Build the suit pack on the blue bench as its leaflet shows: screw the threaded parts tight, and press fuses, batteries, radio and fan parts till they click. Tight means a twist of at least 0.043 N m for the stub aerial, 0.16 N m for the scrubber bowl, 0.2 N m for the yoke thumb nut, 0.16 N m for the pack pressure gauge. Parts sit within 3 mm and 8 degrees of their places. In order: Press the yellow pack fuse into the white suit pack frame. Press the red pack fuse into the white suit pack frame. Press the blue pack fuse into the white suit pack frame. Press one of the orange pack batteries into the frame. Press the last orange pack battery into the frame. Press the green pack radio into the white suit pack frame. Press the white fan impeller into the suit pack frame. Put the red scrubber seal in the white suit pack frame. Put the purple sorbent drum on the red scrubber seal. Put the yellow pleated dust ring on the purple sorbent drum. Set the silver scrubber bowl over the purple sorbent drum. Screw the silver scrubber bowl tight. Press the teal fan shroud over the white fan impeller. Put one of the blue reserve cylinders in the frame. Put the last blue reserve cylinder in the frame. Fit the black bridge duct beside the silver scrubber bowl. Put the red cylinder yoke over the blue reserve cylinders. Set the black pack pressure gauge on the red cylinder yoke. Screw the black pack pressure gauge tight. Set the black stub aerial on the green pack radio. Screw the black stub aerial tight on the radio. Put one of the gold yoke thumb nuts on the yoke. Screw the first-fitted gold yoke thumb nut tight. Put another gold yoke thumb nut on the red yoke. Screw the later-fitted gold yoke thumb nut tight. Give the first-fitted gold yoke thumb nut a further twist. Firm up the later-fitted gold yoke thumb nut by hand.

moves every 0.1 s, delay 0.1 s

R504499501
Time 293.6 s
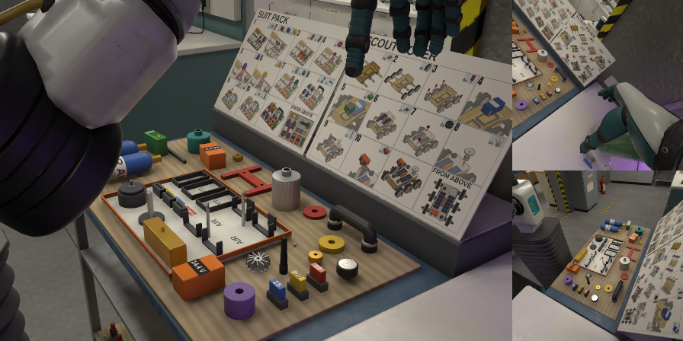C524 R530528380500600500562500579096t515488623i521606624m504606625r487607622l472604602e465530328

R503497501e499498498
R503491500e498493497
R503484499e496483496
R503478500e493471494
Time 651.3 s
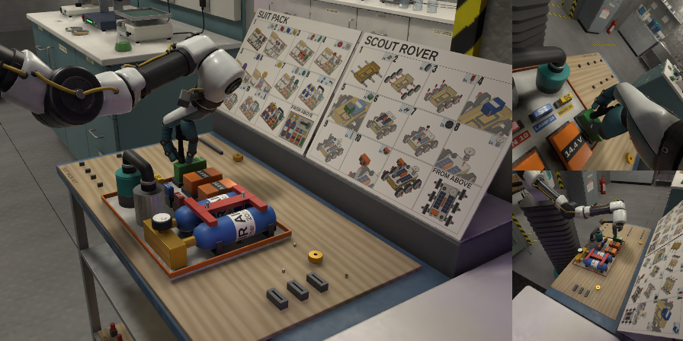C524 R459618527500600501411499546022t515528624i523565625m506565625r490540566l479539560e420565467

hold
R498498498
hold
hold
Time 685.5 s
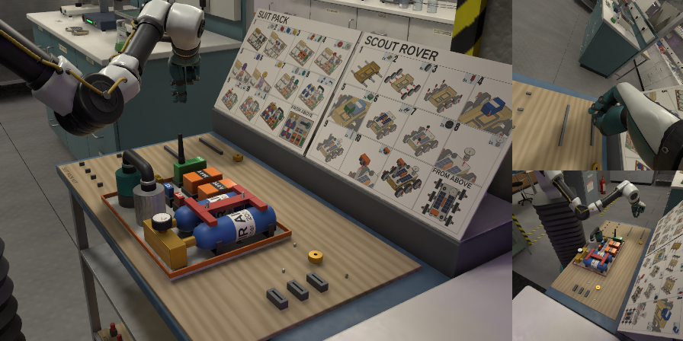C524 R453598574500600500478500597000t513544620i526550626m504552626r490542558l479541553e424574485

Rt504527484i494489494m497484490r500501497
Rt502519489i497494497m495489494l500501498
Rt503511493i501496498m495492496l500501498
Rt504502498i504500501m499495498r500501498l500501498
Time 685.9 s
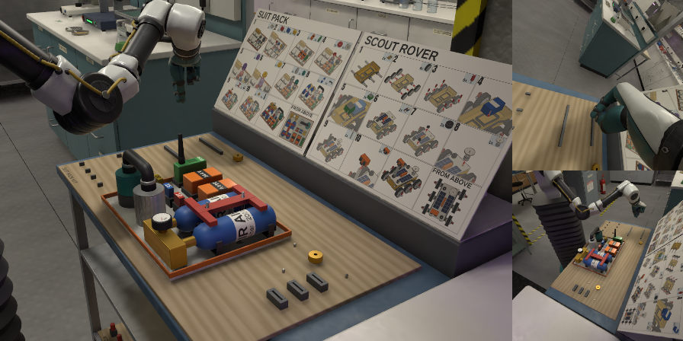C524 R453599576500600500478500597000t511549619i520546624m505553626r490542557l478541552e423574487

Rt500490503i502506502m503503502r499501498l500501498
R499498499500501500500t499489503i502505502
R507504497500510500500t498486504i503507502m501507502r500500501l500500501
R517510494500521500500t498476505i502516504m500516503r500498506l501498505
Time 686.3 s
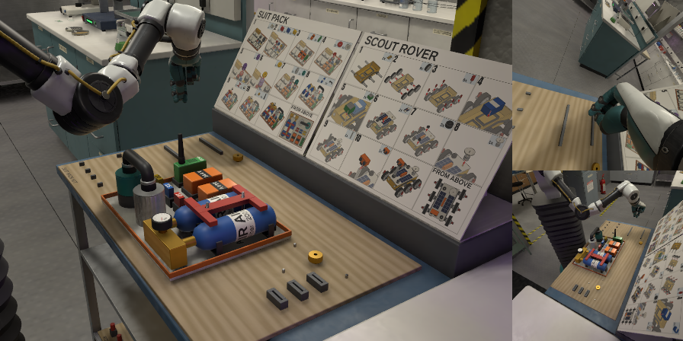C524 R453599575500600500478500598000t515550617i525548625m504549625r490543555l478543550e423574487

R522513491500527500500t497470504i501523502m500521502r500497509l501497506
R523513490500529499500t499479502i499519501m501519500r500498509
R524514490500530499500t500489501i500514500
R523514491500529499500t501497501i498504498m501505499r500500502l500500502
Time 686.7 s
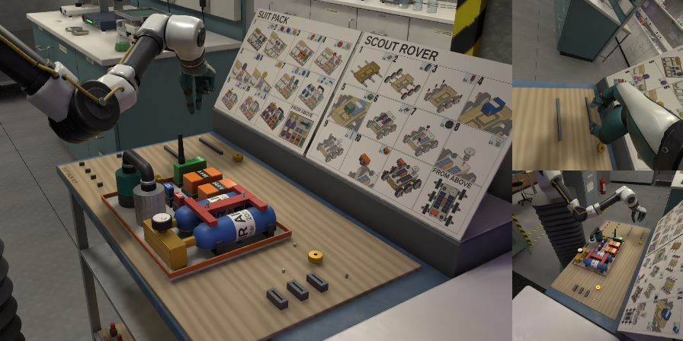C524 R462605572500600500514500599033t513522622i527570628m505569627r490540563l478540556e422577482

R523514491500529499500r500500501
R523514491500529499500t501501501
R524514491500530499500i499499500m500499500l501500502
R524514491500530499500t501501501i499499500
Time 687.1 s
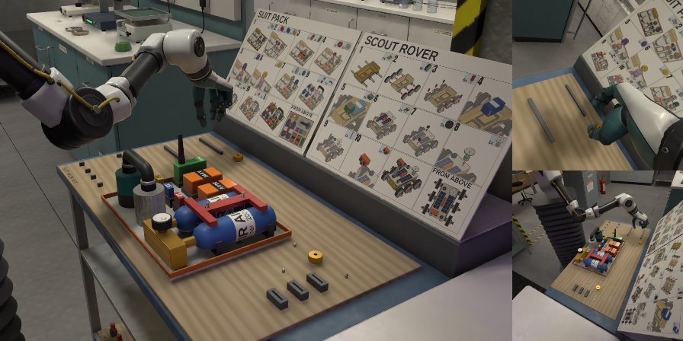C524 R473611568500600500554500584040t514519623i525574626m506574626r490540566l478540557e419579481

R523514491500529500500
R523514491500529500500m500500499
R521517492500528499500t501501500i499500499m501499499
R518519493500525499500
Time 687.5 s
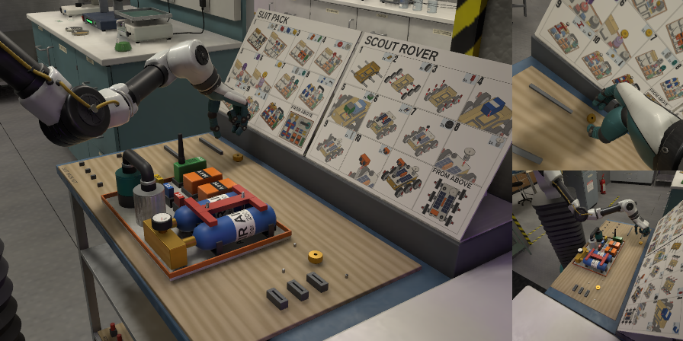C524 R485619564499600500587501549039t515520624i524573626m506573626r490540566l479540559e416579488

R510515495500517499500
R503507498
R499501499
hold
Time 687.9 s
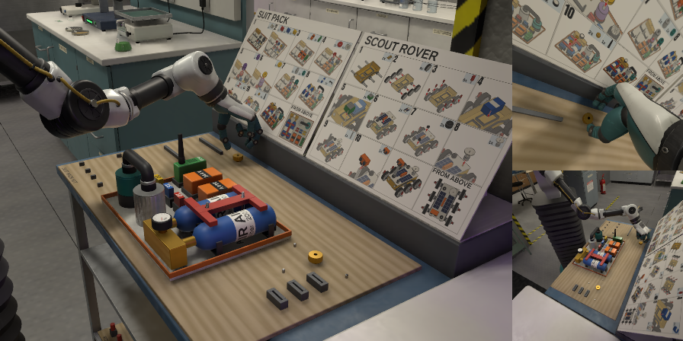C524 R489625563500600500595500531038t515520624i524573625m507573625r490540566l479540559e415578491

R498499499
hold
hold
hold
hold
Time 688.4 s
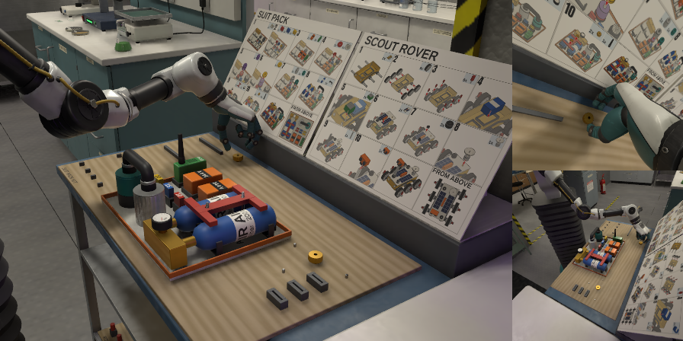C524 R489625563500600500595500531038t515520624i524573625m507573625r490540566l479540559e415579491

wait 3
R498507500
R497516499
R497517499
R498512499499500500500
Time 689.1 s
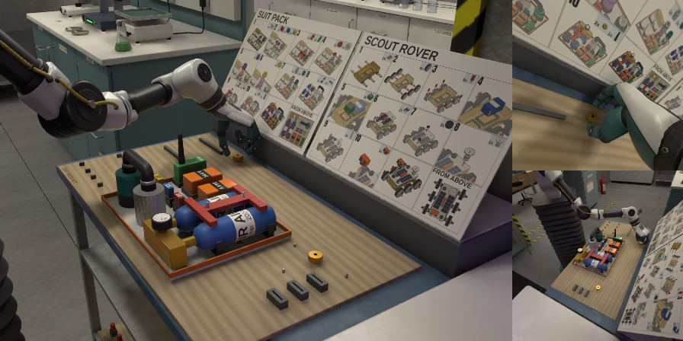C524 R488631563500600500595500531038t515520624i524573625m507573625r490540566l479540559e414579492

hold
R499500499
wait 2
Rt500504500i500496500m500495500
hold
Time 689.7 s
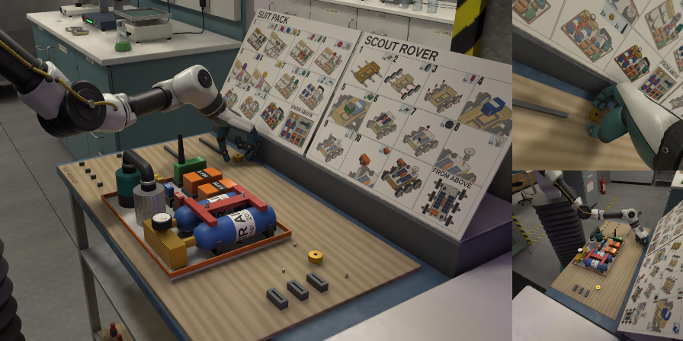C524 R488633563500600499595500531037t515520624i524573625m507573625r490540566l479540559e413579493

Ri500495500m500495500
Rt500503500i500495500m500495500
Ri500496500m500495500
Rt500503500i500495500m500495500
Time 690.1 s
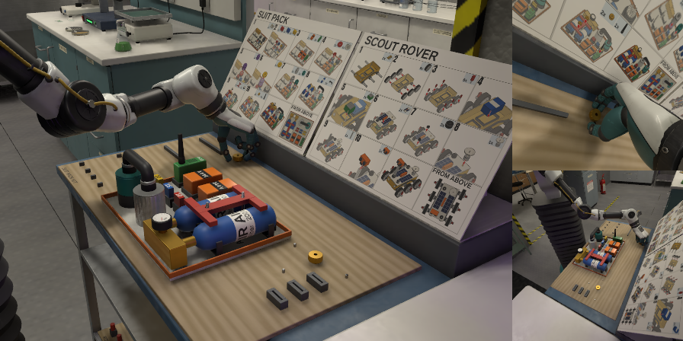C524 R489633563500600499595500531026t515525624i524567625m507566625r490540566l479540559e413579493

Rt500503500i500495500m500495500
Rt500503500i500495500m500495500
Rt500499500i500495500m499500500
Rt500504499i500499499m499498498
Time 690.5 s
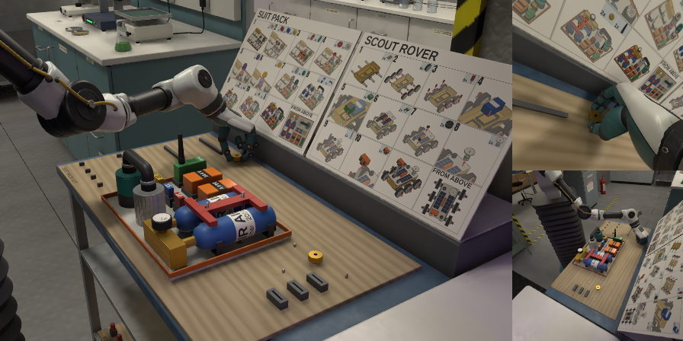C524 R489632563500600499595500531020t515526624i524562626m507561626r490540566l479540559e413579493

Rt501511497i499497498m499495497r500500497l500500499
Rt501513497i499496498m500494498l500500497
R499497500t501509498i499496499m500496499r500500497
R499494500t500510498i499495499m500495499r500500497l501501498
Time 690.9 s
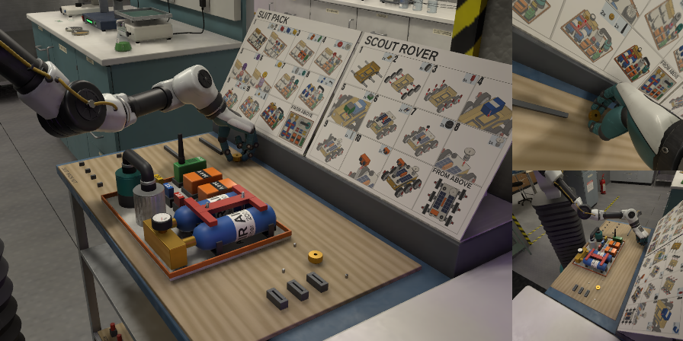C524 R489633563500600499595500531018t516528624i524562625m506560625r490540564l479540558e413579493

R499488500m500495498r500500497l501501498
R499476499t500511498i499493498m500494498r500500497l501501498
R499465499t501512497r500500497l500500498
R499459499t501513497i499493498m500493497l500500498
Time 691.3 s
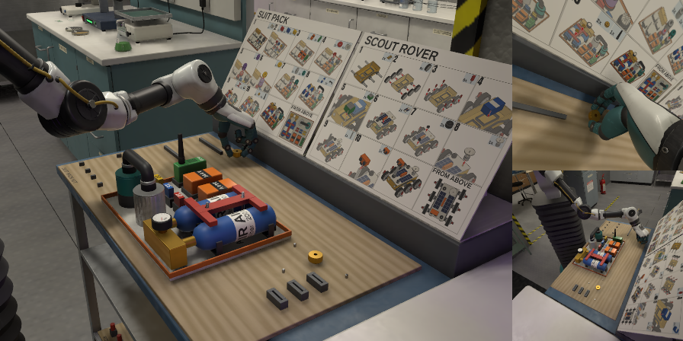C524 R489628563500600499595500531018t515528624i524562625m506560625r490540561l479541555e414579492

R498461499r500501497l500500498
R499474499t501514496i499493498l500501498
Rt501515496i499492498m499493497
Rt502516496r500501499l500501499
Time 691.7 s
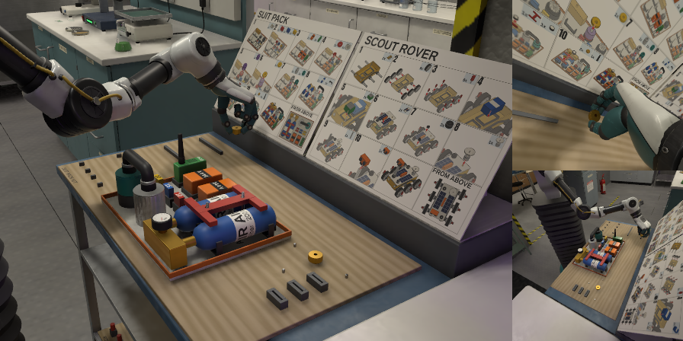C524 R489614563500600499595500531017t515528624i524561625m506560625r490541557l478541552e417577491

Ri498492497
Rm500492496r500501499
B497498499
Rt500511497i499494498m500495498r499501499 B493495497
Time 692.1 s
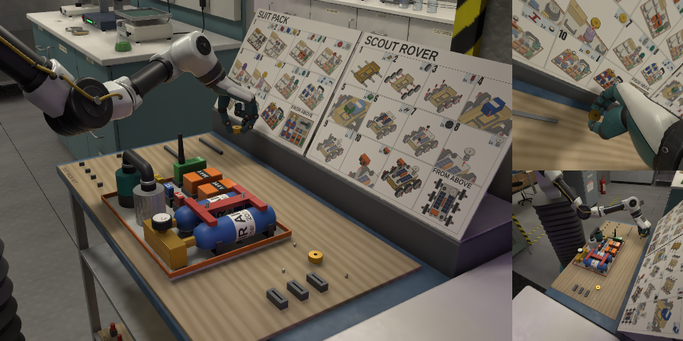C524 R489614563500600499595500531017t516528624i524561625m506559625r490542556l478542551e417577490

B487491494
B481486492
R499497497501500500500r500501500 B476483490
B472480488
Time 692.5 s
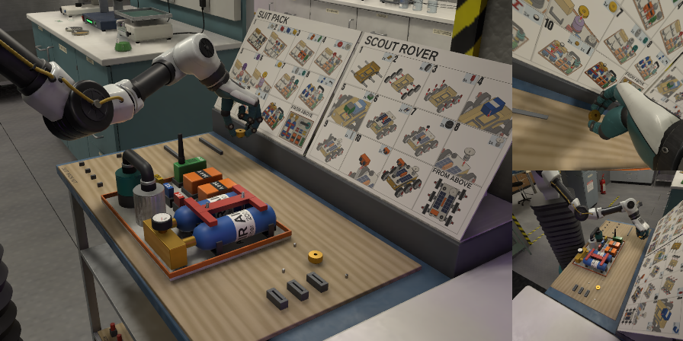C524 R492614555500600499596500529017t515528624i524561625m506560625r490542556l478542551e419577483

B468478486
B465475485
B463474484
B461473483
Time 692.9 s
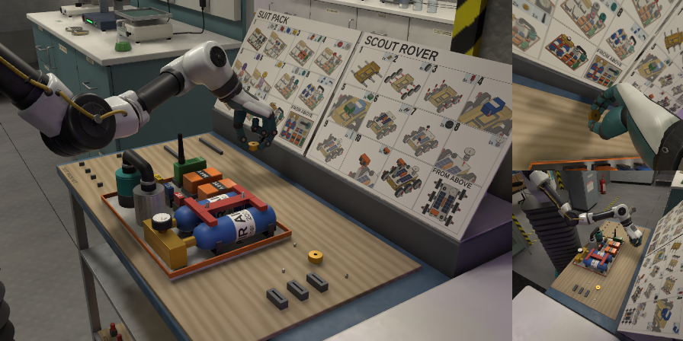C524 R500614532500600500597500526017t515528624i524561625m506560625r490543556l478542551e425577464

B460473483
B460472483
B461473483
B463474484
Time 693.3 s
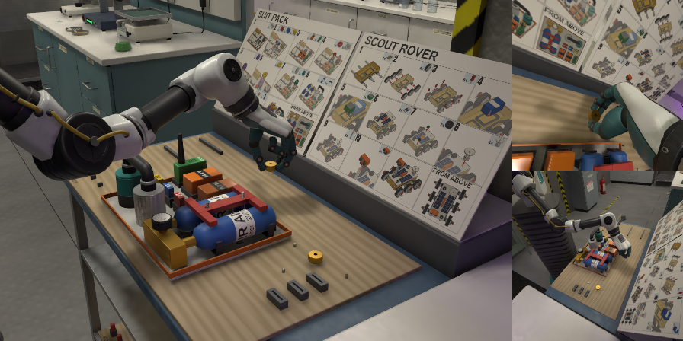C524 R509614504500600500598500521017t515528624i524561625m506560625r490543556l478542551e430577440

B467477485
B470479487
B473481488
B478484490
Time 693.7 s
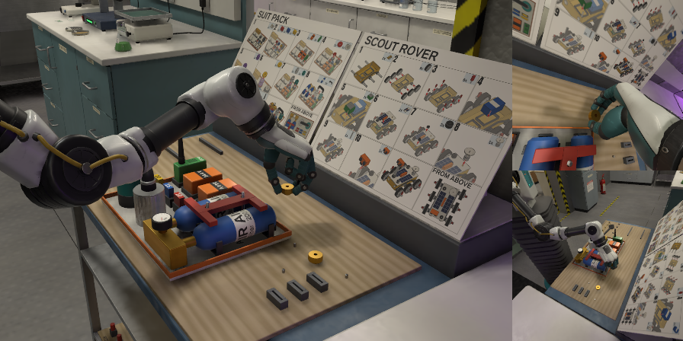C524 R516614476500600500599500516017t515528624i524561625m506560625r490543556l478542551e434577414

B483488493
B489492495
B494496497
hold
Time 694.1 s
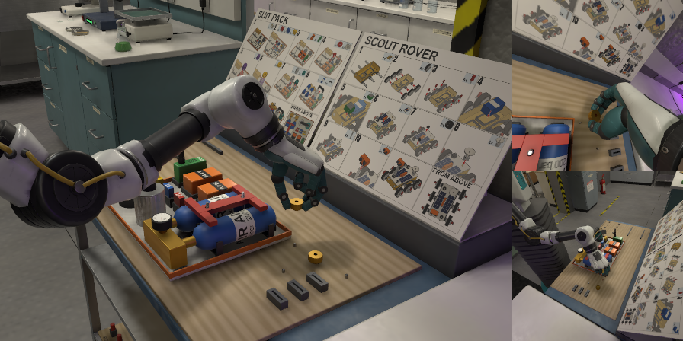C524 R518613464500600500599500514017t515528624i524561625m506560625r490543556l478542551e435577406

hold
hold
hold
hold
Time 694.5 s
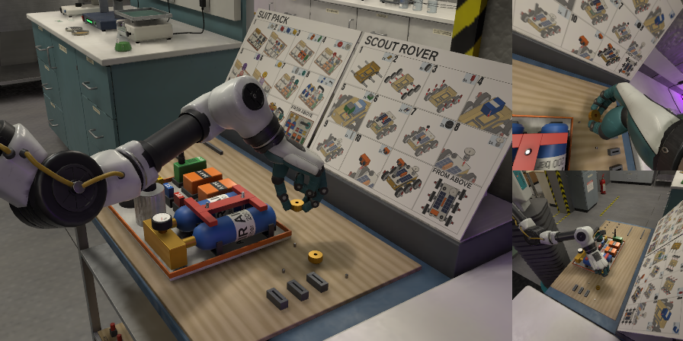C524 R518614465500600500599500514017t515528624i524561625m506560625r490543556l478542551e435577406

hold
hold
hold
R498496500500498500500
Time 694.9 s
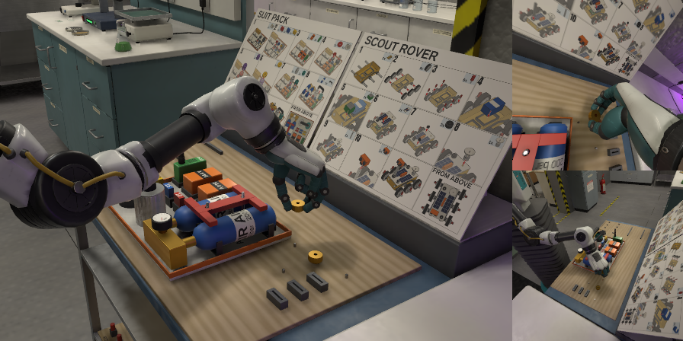C524 R518614464500600500599500514017t515528624i524561625m506560625r490543556l478542551e435577406

R494486500500488500500
R489478500500476499500
R485480501500470499500t500512496
R482488501499469500500t500514496i499493498m500494498
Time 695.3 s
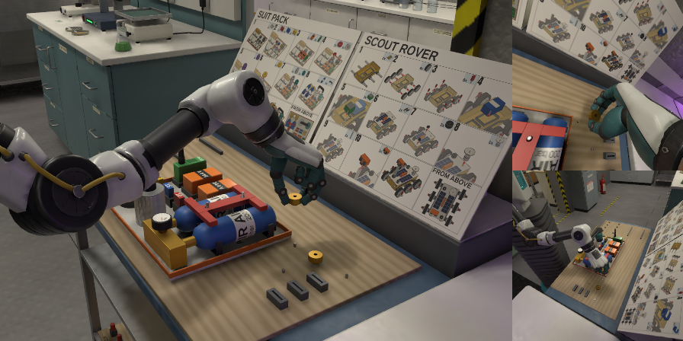C524 R516609465501600500595500531017t515528624i524561625m506560625r490543556l478542551e437578401

R481493502499468500500t501516495m500493497
R480496503500468500500i499492498
R480497503500468500500m500492497
R480498503500468500500
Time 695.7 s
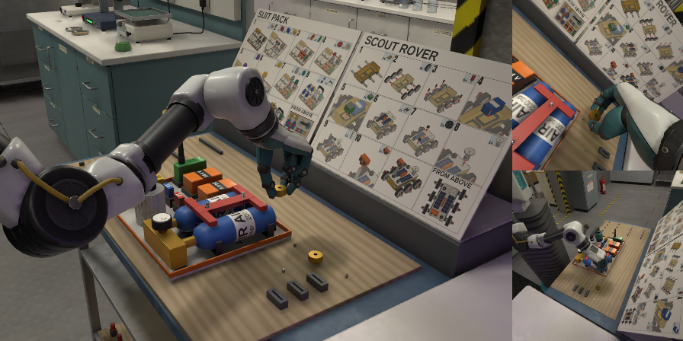C524 R509607465502600499572500570017t515529624i524561625m506560625r490543556l478542551e440577390

R480498502501469500500
R480498502501469500500
R480498502500468499500
R480498503500468499500
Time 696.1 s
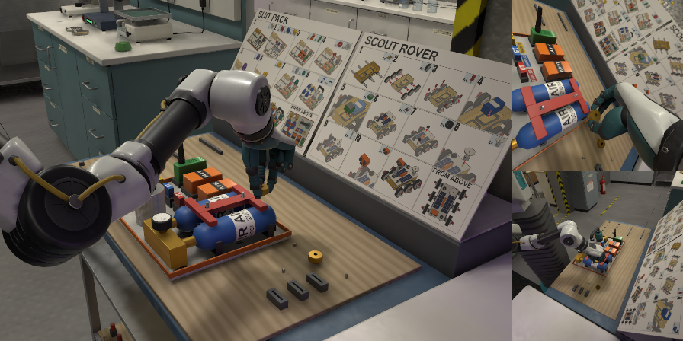C524 R500607466503600500527499596017t515529624i524561626m506560625r490543556l478542551e444573382

R480497503501468500500
R480498502500469501500
R480498502500469500500
R480498503501469500500
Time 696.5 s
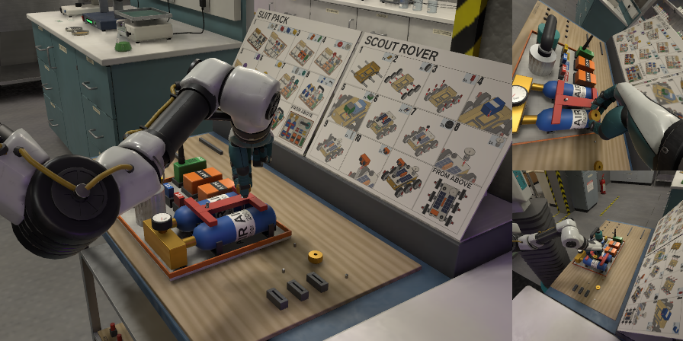C524 R493606467504600501487499599017t515529624i524561626m506560625r490543556l478542551e446570383

R480498503501468500500
R480498502500468500500i498491497m500492496
R480499502500469500500
R480500502500469500500
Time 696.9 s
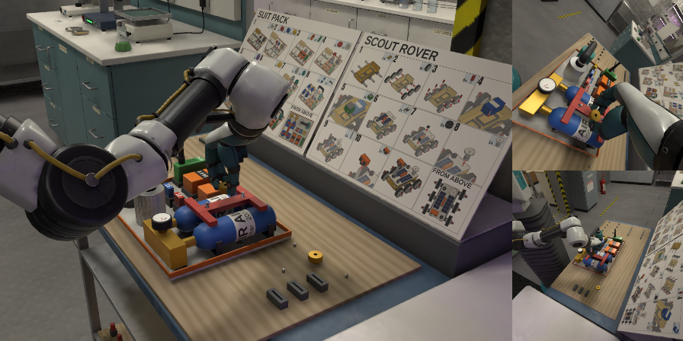C524 R485606468503600504443499582017t515529624i524561626m506560625r490543556l478542551e447570391

R482503502500470499500
R485506502500473499500
R490506501500483500500
R496503500
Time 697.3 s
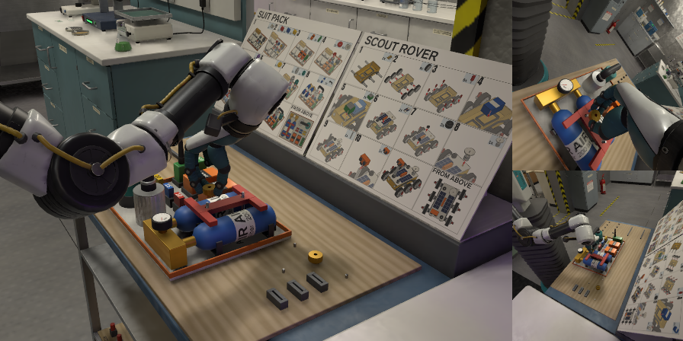C524 R478609469502600505414499550017t515529624i524561625m506560625r490543556l478542551e444570402

R498501499500499500500
R499499499
hold
hold
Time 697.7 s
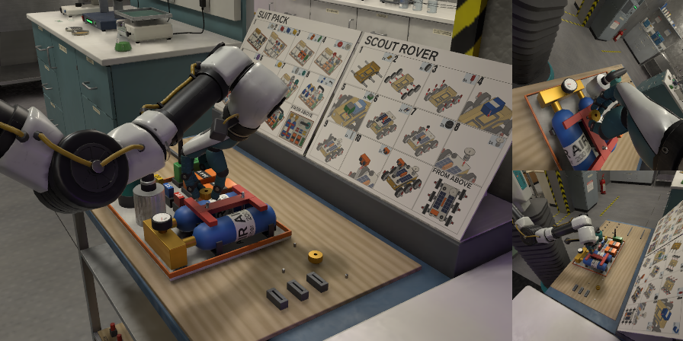C524 R477610469501600506411499545017t515529624i524561625m506560625r490543556l478542551e444570404

hold
R500500500497500502500
R500502499495500504500
R499502500
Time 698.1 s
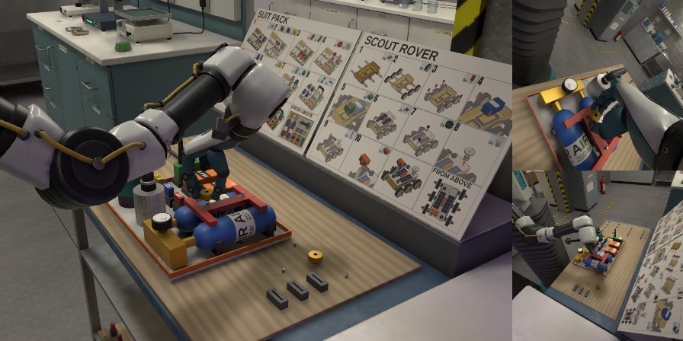C524 R477611469499600503411498545017t515529624i524561625m506560625r490543556l478542551e444570406

R498502500499500501500
R498502499
R499503499t502516496i498491497
hold
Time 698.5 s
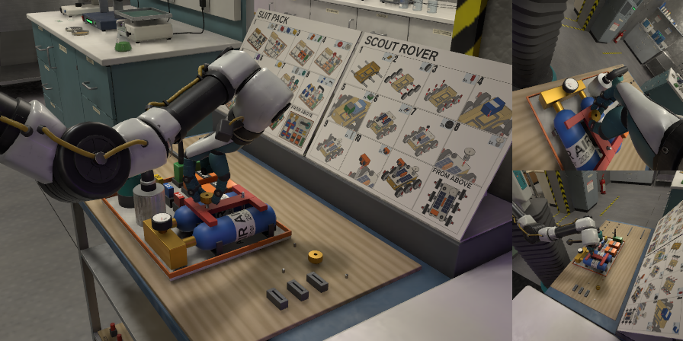C524 R477612469497600501411497545017t515529624i524561625m506560625r490543556l478542551e443569408

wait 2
R498498499t502514496i498492497m500493497
R499499499t502516495i498491497
Rt502513496i498492497m500494497
hold
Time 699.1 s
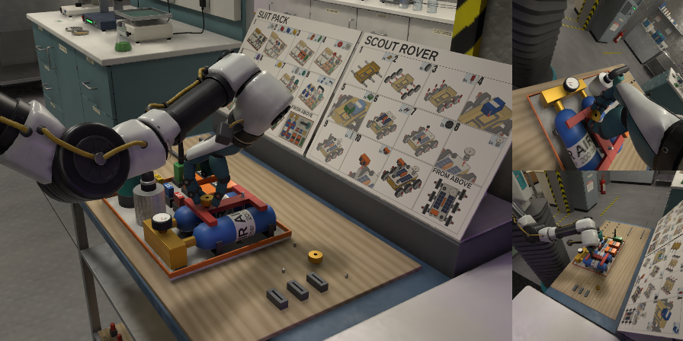C524 R477613469497600501411497545017t516529624i523562625m506560625r490543556l478542551e443569409

Rt501511497i499493498m500494498
Rt501510497m500495498
R498499500500504500500t501512497m500494498
R499499499500521500500i498492497
R499499499500540500500t501513497
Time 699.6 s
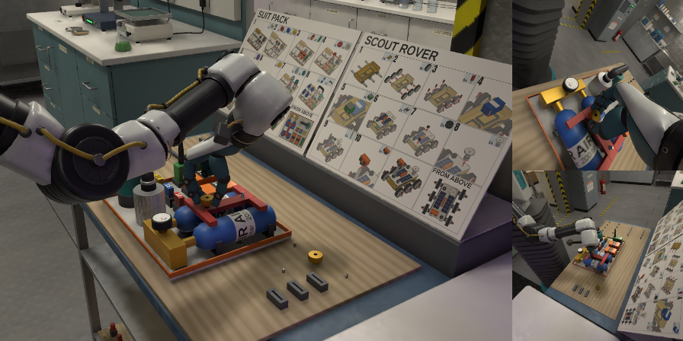C524 R477613469497600501414497550017t516528624i524562625m506560625r490543556l478542551e443569408

R499499499500549500500t501515496i498491497m500493497
R499499499501551500500t501516495i498490497m500492496
R499499499501551500500t502518495i498489497m500491496
R499499500501550500500
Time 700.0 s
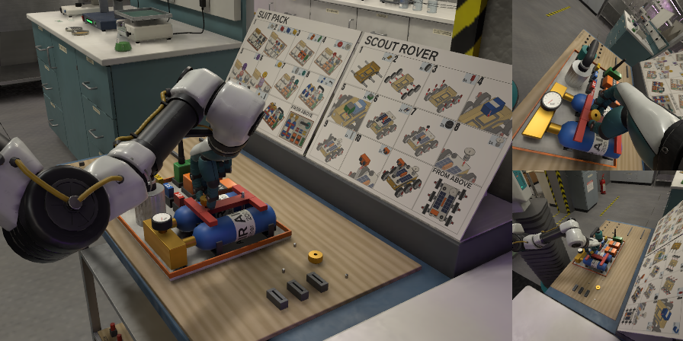C524 R478613469499600502467498594017t515529624i523562625m506560625r490543556l478542551e442575386

R499499500500549499500i499488496
R498499500500549499500
R498499500500550499500
R499499500500550500500
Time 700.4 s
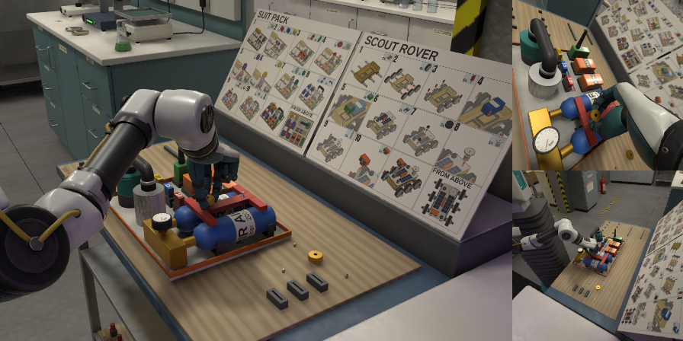C524 R478613469501600502546498589017t515529624i524561625m507560625r490543556l478542551e426586381

R499499500500550500500
R499499500500551499500
R498499500499552499500
R498499500499552499500t503519494
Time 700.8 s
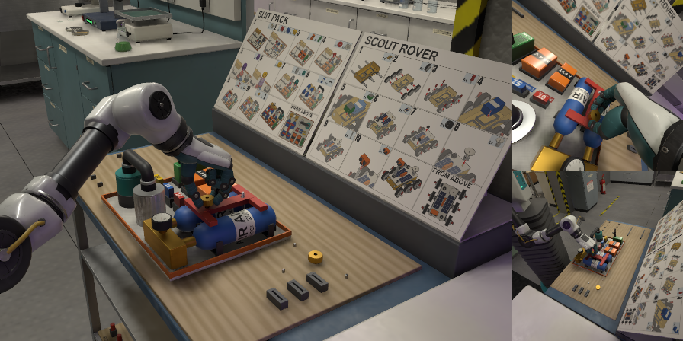C524 R478613469502600502594498535017t515529624i524561625m507560625r490543556l478542551e410593398

R498499500499552499500
R498499500499552500500
R498499500499552500500
R498498500499551500500
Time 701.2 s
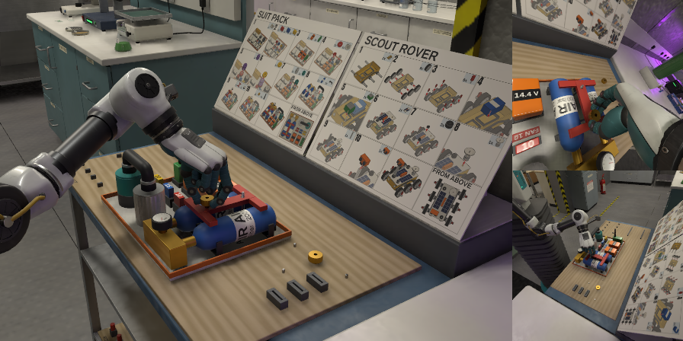C524 R478614469502600500595498469017t515529624i524561625m507560625r490543556l478542551e406590413

R498498500499536499500
R499498500499517499500
R499498500500504500500
Rt505519494
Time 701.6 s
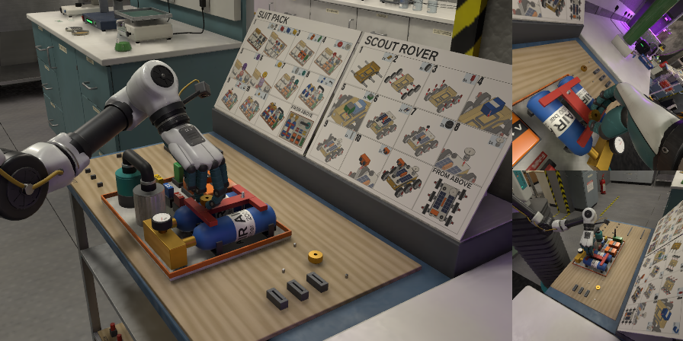C524 R478614469502600498574497433017t515529624i524561625m507560625r490543556l478542551e409584425

Rt504517495i497491497
Rt501508498i499496498m500496498
R499498500500499500500t499500500i501500500m500501500
R499498500500498500500t499498500i501502500m500503500
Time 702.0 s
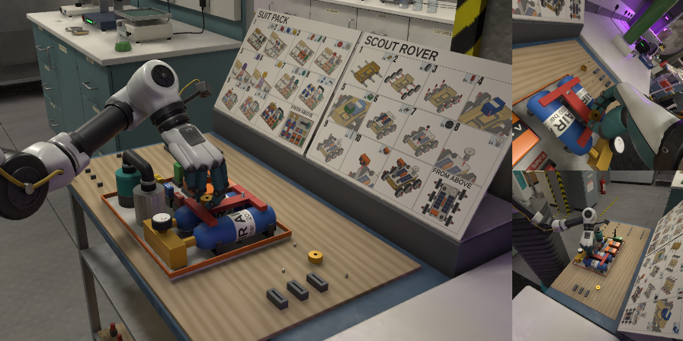C524 R477613469502600498575497434018t515528624i525562625m507561625r490543556l478542551e409584425

R499498500500498500500t499496500i500504500m500505500
R499499500500484500500t500494500i500508500m500509500r500499502l500499501
R499499500500464500500t500496500i499506500m500508500r500500504l501498505
R498499499501453500500t501500500m500504500r500499504l500499503
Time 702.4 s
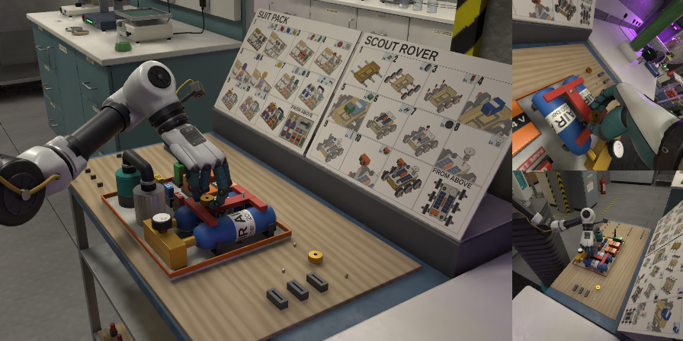C524 R478614469502600499590498455032t515522624i525569625m507569625r490542558l478541553e407587419

R498497498501450500500t500502500r500498506l501499506
R499498499500449500500
R499498500500449500500r500500503
R499498501500450500500r500500502
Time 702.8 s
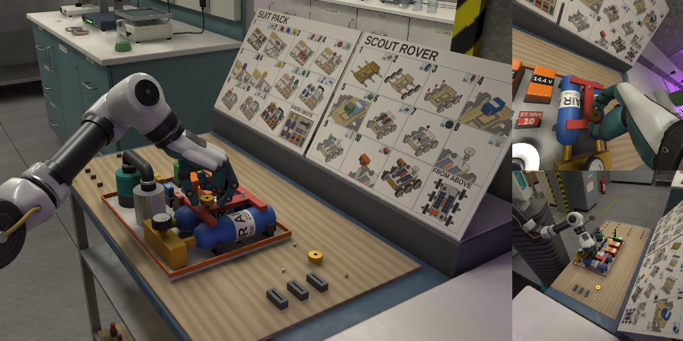C524 R478614469502600500598498519031t515524624i524570625m507570625r490540564l479540558e407592406

R499498501500449501500r500500502l500499501
R499499500500448501500
R498498500501449501500
R498498500501449501500
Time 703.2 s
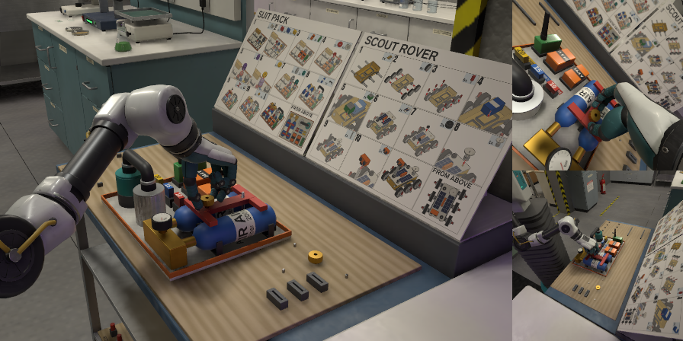C524 R478614469501600500559499581030t515524624i524570625m507570625r490541566l479539559e420590387

R498498500500450501500
R499498500500449501500
R500498501500449501500
R500497501500449501500
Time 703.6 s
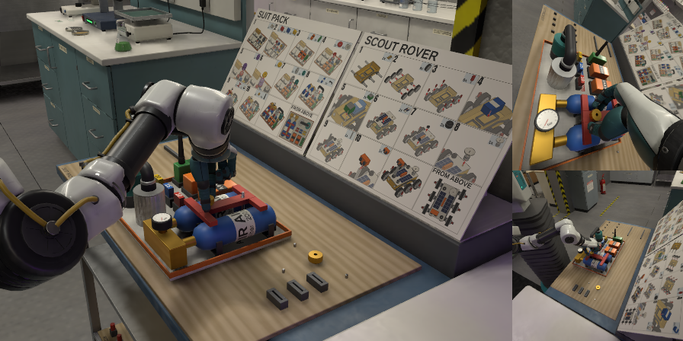C524 R477614469501600500488500599030t515524624i524570625m507570625r490541566l479539559e436579380

R499497500499449501500
R499497500499450501500
R498498500499450501500
R497497500500464501500
